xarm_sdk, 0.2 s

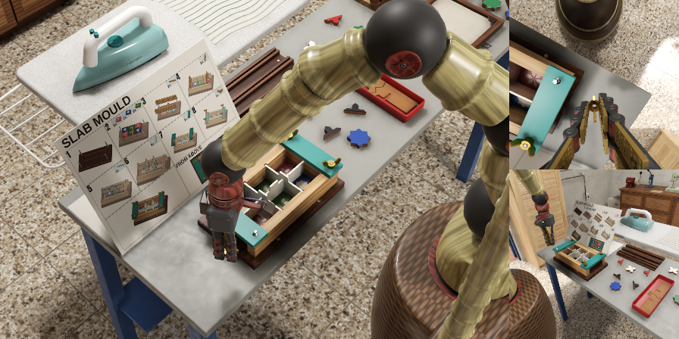R 436 273 941, 0 1 -100, -52 86 1, 15. Base. Camera -155 816 2207, 43 -45 -78, -73 -69 0
arm.set_servo_cartesian([435.6, 273.4, 940.7, 179.5, 0.5, -149.0])
arm.set_gripper_position(100)
base.move(0.0, 0.0, 0.0)

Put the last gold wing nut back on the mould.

arm.set_servo_cartesian([434.5, 269.5, 964.6, 179.8, 0.4, -124.4])
arm.set_gripper_position(0)
